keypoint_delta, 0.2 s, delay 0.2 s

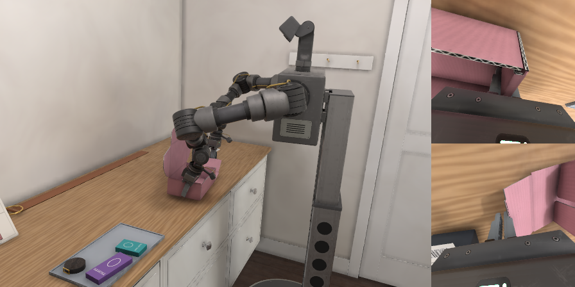R 7 643 1861, -11 99 -11, -27 -14 -95, 6. L -113 676 1481, -35 93 9, -27 0 -96, 9. Base. Camera 708, 1 28 96, 100 -4 0

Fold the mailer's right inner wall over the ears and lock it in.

R497462452498498560480501500 L501512500502499511497499493 B500500500
